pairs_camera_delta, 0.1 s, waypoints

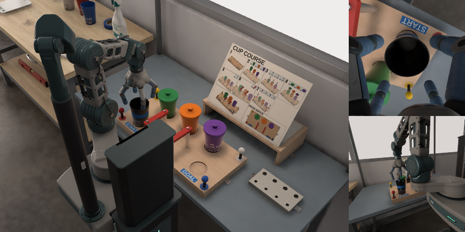R -161 -82 1679, 0 74 68, -35 -63 69, 108, tips 0 -64 158, 63 0 157, 0 63 157, -63 0 157. Base. Camera 1226, 0 -74 -68

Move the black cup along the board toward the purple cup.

position x=+0 y=+7 z=+7 grip=-6 thumb thumb_x=+0 thumb_y=+5 thumb_z=+0 index index_x=-5 index_y=+0 index_z=+0 middle middle_x=+0 middle_y=-5 middle_z=+0 ring ring_x=+5 ring_y=+0 ring_z=+0 | base forward=-1 left=+0 turn_left=+0.0
